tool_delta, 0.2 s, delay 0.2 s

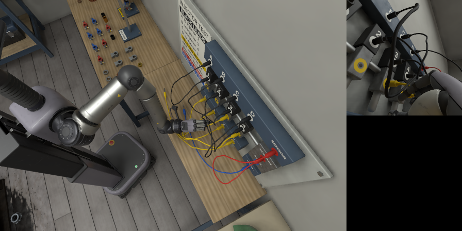R 82 804 299, 97 21 14, 25 -88 -41, 10, tips 13 23 104, 13 55 105, 6 37 62, -8 34 55. Base. Camera 1819, -8 92 38, 100 8 0

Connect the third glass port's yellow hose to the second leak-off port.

R522420442528507503499t500500500i500500500m500499500r500500500 B500500500
